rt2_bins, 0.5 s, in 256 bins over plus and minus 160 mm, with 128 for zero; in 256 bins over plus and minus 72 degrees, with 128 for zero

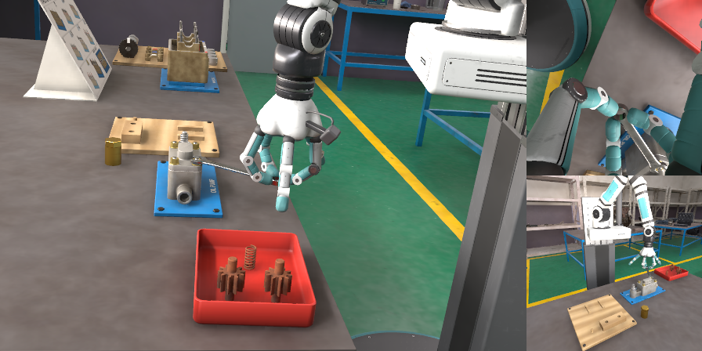R 378 248 76, 3 -2 -100, 97 -23 4, 18, tips 0 -7 131, 112 -36 130, 14 19 133, -13 16 133, -112 -36 130. Camera 346 1198 441, 6 -94 -35, -99 -10 9

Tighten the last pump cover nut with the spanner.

0 120 121 128 128 127 130 250 128 128 128 128 128 128 128 128 128 128 128 128 128 128 128
